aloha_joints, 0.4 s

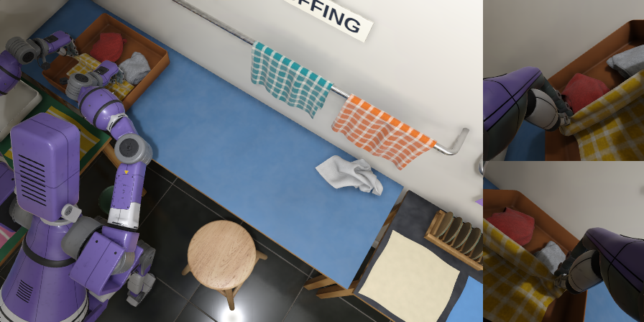R joints 138 -17 -90 60 51 -78 77, 627 225 878, 22 2 -98, 97 7 22, 0, tips 15 39 124, 21 50 126, 3 48 126, -12 47 121. L joints 123 74 -71 87 80 -53 10, 645 426 879, 23 -1 -97, -97 8 -23, 0, tips 13 -42 124, 21 -49 125, 2 -50 127, -13 -47 122. Torso joints 217. Base. Camera 159 -567 2126, 31 17 -93, 49 -87 1
[2.138, 1.287, -1.239, 1.518, 1.388, -0.926, 0.168, 0.00, 0.013, -0.042, 0.124, 0.021, -0.049, 0.125, 0.002, -0.050, 0.127, -0.013, -0.047, 0.122, 2.410, -0.291, -1.574, 1.054, 0.890, -1.367, 1.352, 0.00, 0.015, 0.039, 0.124, 0.021, 0.050, 0.126, 0.003, 0.048, 0.126, -0.012, 0.047, 0.121, 0.217, 0.000, 0.000, 0.000]

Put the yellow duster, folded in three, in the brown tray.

[2.117, 1.324, -1.247, 1.565, 1.402, -0.982, 0.175, 0.01, 0.021, -0.078, 0.103, 0.018, -0.026, 0.113, 0.006, -0.035, 0.118, -0.013, -0.047, 0.122, 2.377, -0.299, -1.555, 1.079, 0.928, -1.425, 1.374, 0.00, 0.020, 0.077, 0.103, 0.018, 0.026, 0.113, 0.006, 0.035, 0.118, -0.012, 0.047, 0.121, 0.217, 0.000, 0.000, 0.000]
